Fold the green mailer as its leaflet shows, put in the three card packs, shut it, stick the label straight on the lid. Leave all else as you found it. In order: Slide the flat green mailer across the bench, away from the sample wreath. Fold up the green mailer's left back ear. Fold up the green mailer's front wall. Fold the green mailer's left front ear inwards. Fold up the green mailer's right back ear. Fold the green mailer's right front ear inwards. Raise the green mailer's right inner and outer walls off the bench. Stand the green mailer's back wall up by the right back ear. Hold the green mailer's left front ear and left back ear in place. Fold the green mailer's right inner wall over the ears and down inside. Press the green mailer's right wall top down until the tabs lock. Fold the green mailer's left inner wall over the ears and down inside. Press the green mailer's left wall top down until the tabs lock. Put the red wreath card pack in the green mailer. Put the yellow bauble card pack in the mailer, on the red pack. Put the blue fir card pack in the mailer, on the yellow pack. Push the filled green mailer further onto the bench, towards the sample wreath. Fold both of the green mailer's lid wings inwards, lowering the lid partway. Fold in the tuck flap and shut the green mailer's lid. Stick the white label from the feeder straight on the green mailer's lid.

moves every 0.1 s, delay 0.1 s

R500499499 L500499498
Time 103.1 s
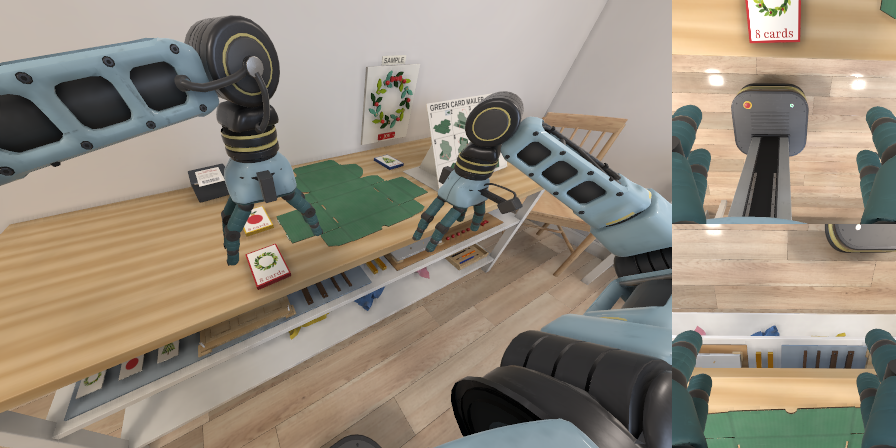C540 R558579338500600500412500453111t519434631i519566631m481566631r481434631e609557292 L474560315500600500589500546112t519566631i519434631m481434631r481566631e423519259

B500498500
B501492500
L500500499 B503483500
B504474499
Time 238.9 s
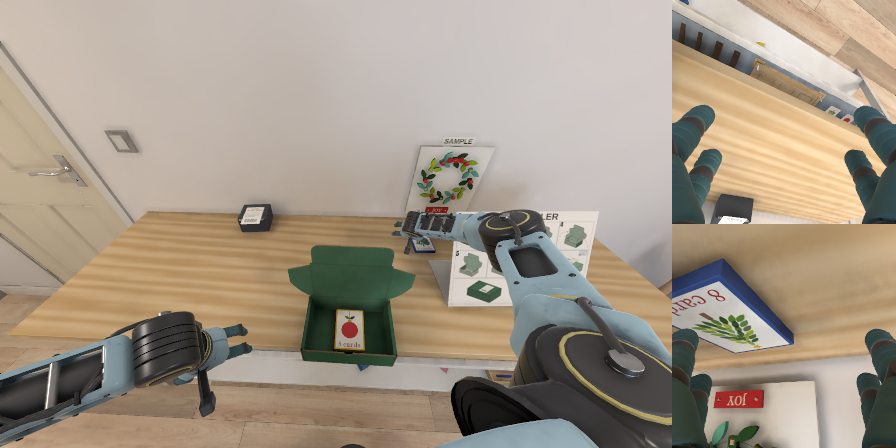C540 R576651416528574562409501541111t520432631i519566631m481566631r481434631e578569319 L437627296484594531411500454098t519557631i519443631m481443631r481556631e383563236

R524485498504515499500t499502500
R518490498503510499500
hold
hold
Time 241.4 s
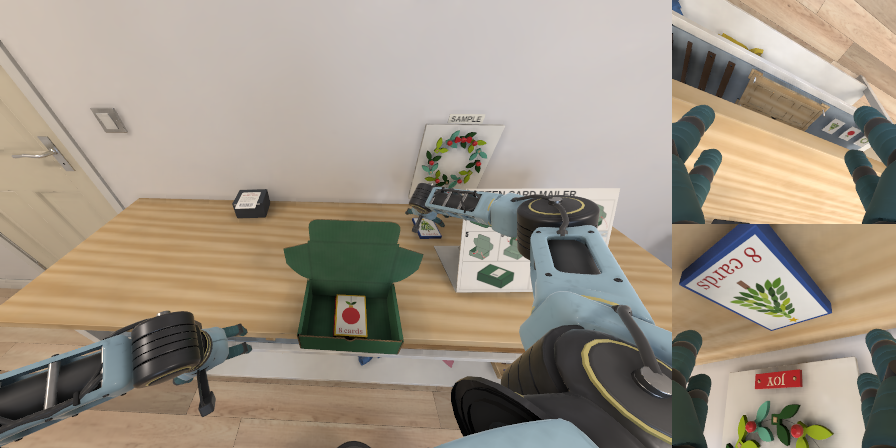C540 R584627415539571559417500556111t519434631i519566631m481566631r481434631e587559316 L437627297485594531411500454098t519557631i519443631m481443631r481556631e383564236

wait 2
R508511506
R515523512500499499500
R515528512
R508524507 L500500499
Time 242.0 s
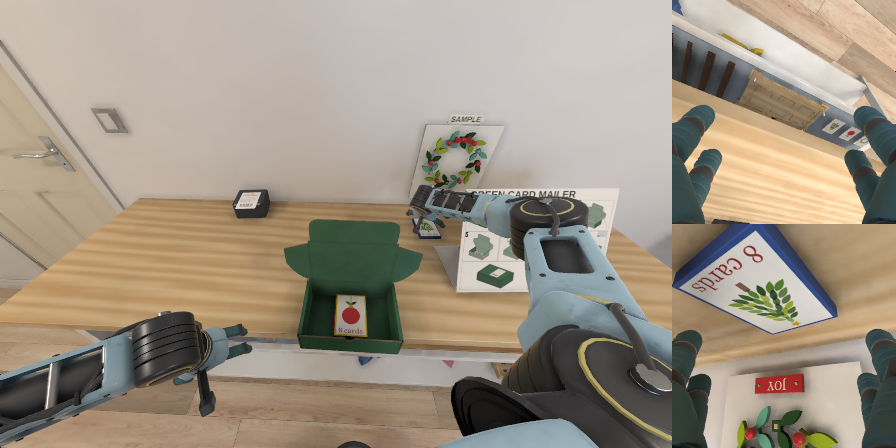C540 R586631418539571559417500556111t519434631i519566631m481566631r481434631e584561318 L437627297485594531411500454098t519557631i519443631m481443631r481556631e383564236

R502516502
R499509499
R495504497
R490501496
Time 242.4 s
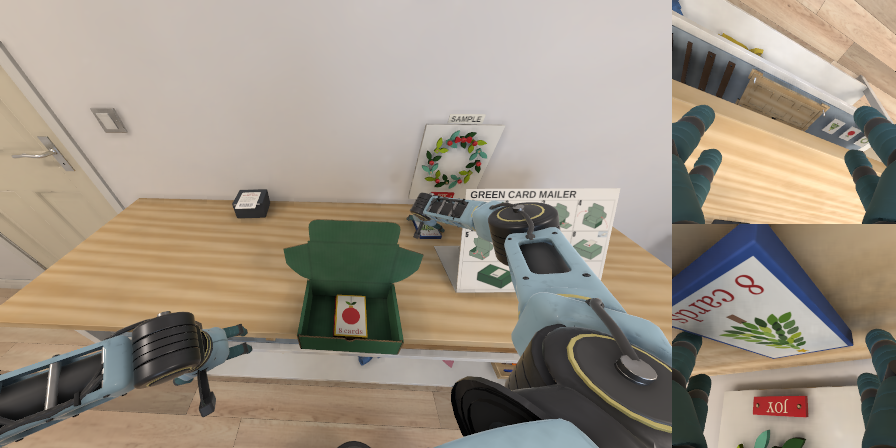C540 R588638420539571559417501555111t519434631i519566631m481566631r481434631e580565319 L437627296485594531411500454098t519557631i519443631m481443631r481556631e383564236

R484500495
R479499494
R477499494
R476499494
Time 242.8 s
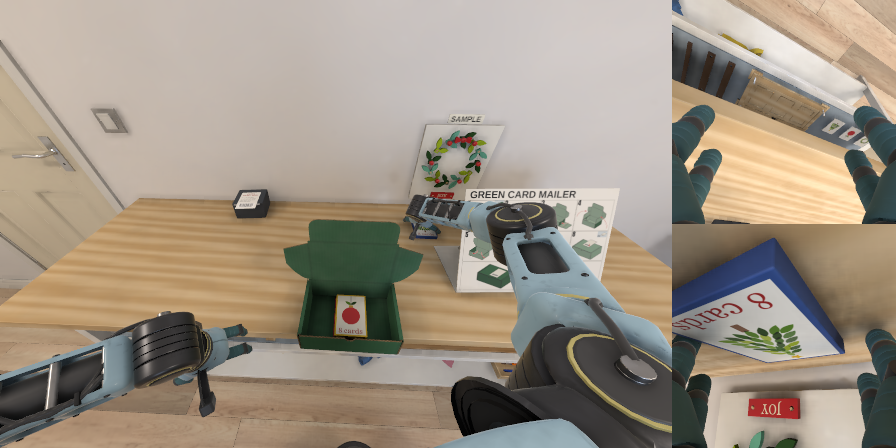C540 R583638419539571559417501555111t519434631i519566631m481566631r481434631e579565320 L437627296485594531411500454098t519557631i519443631m481443631r481556631e383564236

R478499494
R482499495
R489499496
hold
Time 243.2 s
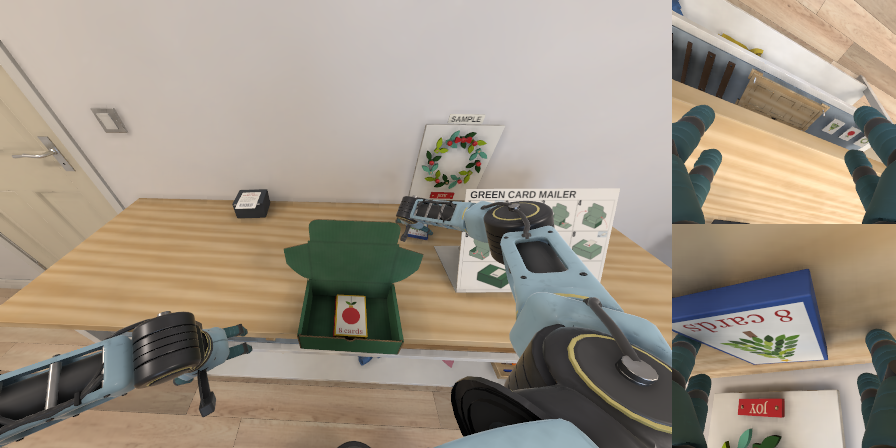C540 R576639417539571559417501555111t519434631i519566631m481566631r481434631e578565320 L437627296485594531411500454098t519557631i519443631m481443631r481556631e383564236

Rt499500501
hold
Rt500501500
R500499499500499501500t500506500i500494500m500494500r500506500
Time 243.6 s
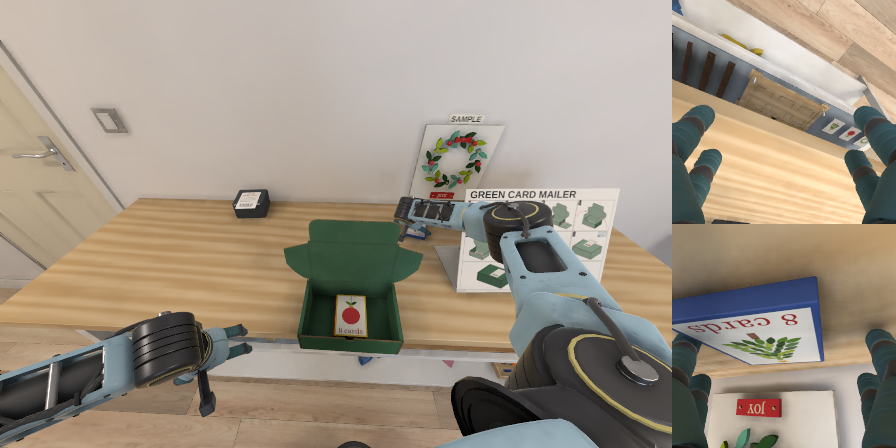C540 R575639417539571559417501555111t518433631i519566631m481566631r481434631e578565320 L437627296485594531411500454098t519557631i519443631m481443631r481556631e383564236

R503499500497494502500t501512499i500488500m500488500r500512500
R507500500494487503500t500511500i500488500m500488500r500512500
R510500500492483504500t500511500i500489500m500489500r500511500
R510499501492482504500t500511500i500489500m500489500r500511500
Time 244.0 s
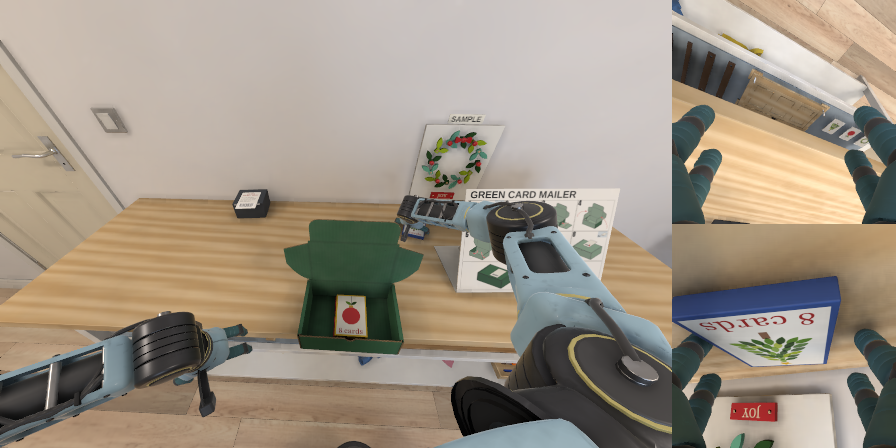C540 R576639417534573559413501549095t519444631i519556631m481556631r481444631e580565319 L437627296485594531411500454098t519557631i519443631m481443631r481556631e383564236

R507499500495487503500t500511500i500488500m500489500r500511500
R504498500t500511500i500488500m500489500r500511500 L497498498t500494500i500505500m500507500r500495500
R501494499t500501500i500501500m500489500r500511500 L485488495498500499500t500488500i500511500m500513500r500489500
R498486498t500498500m500489500r500511500e503492499 L471477491496500498500t500488500i500511500m500513500r500489500
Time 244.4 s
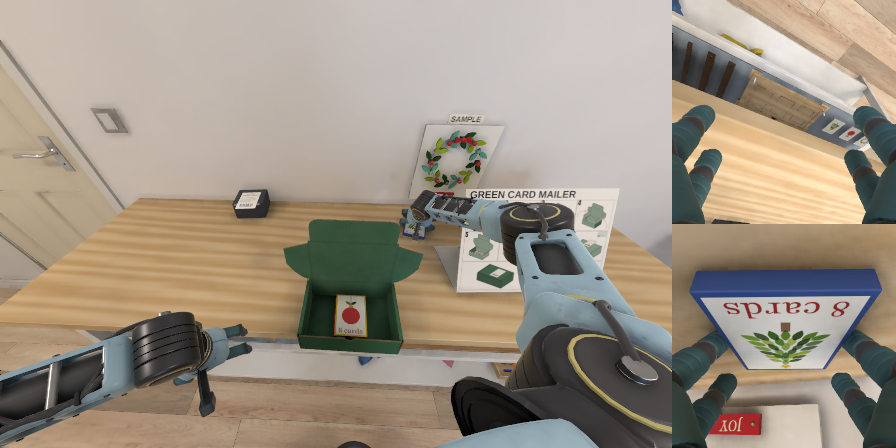C540 R578639418521579558406500534076t518455631i519547631m481544631r481456631e583564318 L436627296485594531411500454095t519556631i519444631m481444631r481556631e383564236

R492475491500497500500t500504500i500492501m500497500r500503500e512485494 L462470487495500497500t500488500i500511500m500512500r500489500
R486468482500493500500t500510499i500484500m500493499r500507499 L459467486494500497500t500488500i500511500m500512500r500489500
R481471469500491500500t500515499i500477499m500487498r500513498 L459467486494500497500t500488500i500511500m500512500r500489500
R478478459500490500500t500503500i500499499m500498500r500502500 L459467486494500497500t500488500i500511500m500512500r500489500
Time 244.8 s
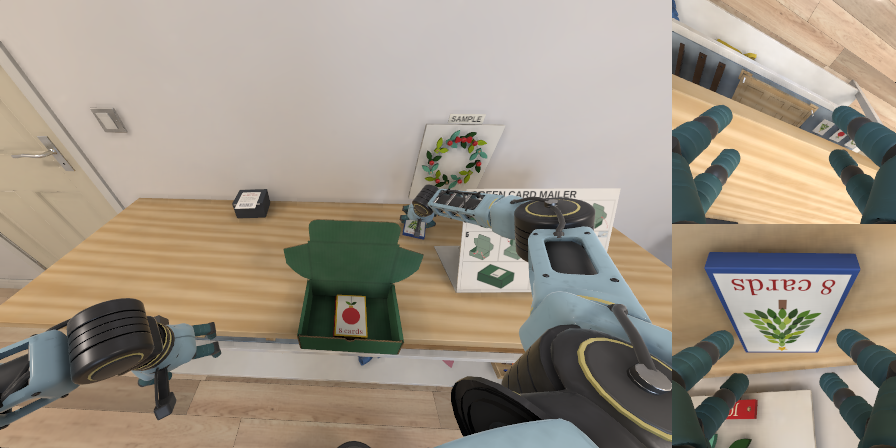C540 R576632415519579559405500531067t518459631i519542632m481535631r481465631e588560315 L425618293488596526411501454066t519540631i519457631m481459631r481542631e378558225

R480486461500492500500t500501500i500499499m500501500r500499500 L465472489495499498500t500488500i500511500m500512500r500488500
R487492475500495500500t500501501i500501500m500505501r500496501 L479483493t500489500i500512500m500512500r500488500
L491494497498500500500t500494500i500512500m500505500r500489500
R498499498t500502500m500501500 L498499499499500500500t500497500i500506500m500505500r500494500
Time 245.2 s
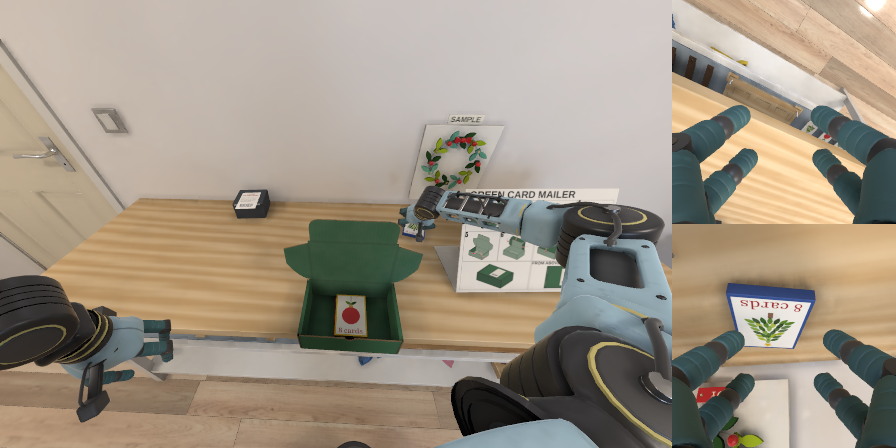C540 R569626404513578561402500521053t518465631i519535631m481532631r481468631e597558308 L413608289490598520411501454038t519525631i519470632m481473631r481529632e376555215

Ri500499500r500499500 Lt500498499i500502499m500502499r500498499
Lt500499500i500502500m500503500r500498500
Li500502500
R501500501500501500500t500492500i500508500m500509500r500492500 L497498498i500502500
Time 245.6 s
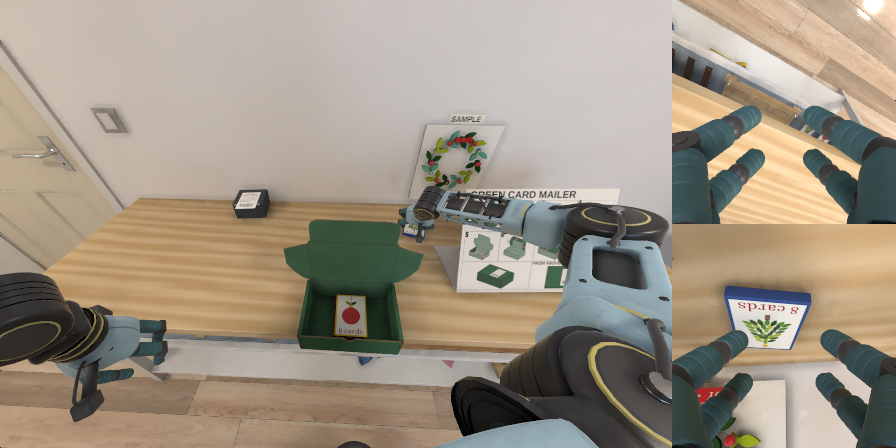C540 R568626403513579561402500520050t518467631i519534631m481533631r481467631e598557307 L412608289491598519411500454029t519521631i519476631m481478631r481523631e376555214

R506506510500503500500t500481500i500519500m500519500r500481500 L490492496499500499500r500499500
R511511519500505500500i500517500m500518500 L483486494498500498500
R514514524500507500500 L478482492497500498500
R515514525500508500500 L476481492496500498500
